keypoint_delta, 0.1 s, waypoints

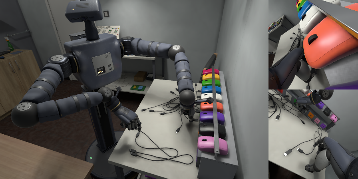R -65 590 612, 0 100 0, 93 0 -36, 50, tips 15 2 124, 15 91 125, 6 43 74, -10 40 66, -21 39 59. L 265 641 696, 8 99 -15, -27 -12 -96, 0, tips 18 -37 107, 21 -51 108, 6 -45 63, -10 -43 56, -22 -42 51. Base. Camera 672, -4 51 86, 100 8 0

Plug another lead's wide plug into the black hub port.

R500500501504499498495500501t500500500i500500500m500500500r500500501l500500500 L500499499503500500503500500t500491495i500508495m500500500r500500501l500500500 B500500500
